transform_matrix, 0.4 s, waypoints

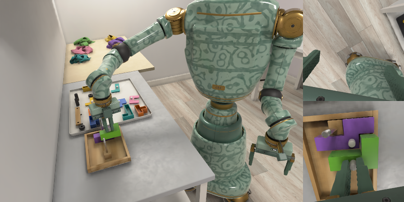R 573 -347 845, -1 0 -100, -81 59 1, 11. L 401 254 709, 0 0 -100, 0 -100 0, 110. Base. Camera 1103 162 1373, -75 -42 -51, -45 89 -7
right matrix: -0.591 -0.807 -0.010 0.573 -0.807 0.591 -0.004 -0.347 0.009 0.005 -1.000 0.845; gripper: 0.011
left matrix: 1.000 0.000 -0.001 0.401 0.000 -1.000 0.000 0.254 -0.001 0.000 -1.000 0.709; gripper: 0.110
base: 0.000 0.000 0.000

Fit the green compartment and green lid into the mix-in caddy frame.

right matrix: -0.591 -0.806 -0.009 0.573 -0.806 0.591 -0.004 -0.347 0.009 0.005 -1.000 0.837; gripper: 0.000
left matrix: 1.000 0.000 0.000 0.401 0.000 -1.000 0.000 0.254 0.000 0.000 -1.000 0.710
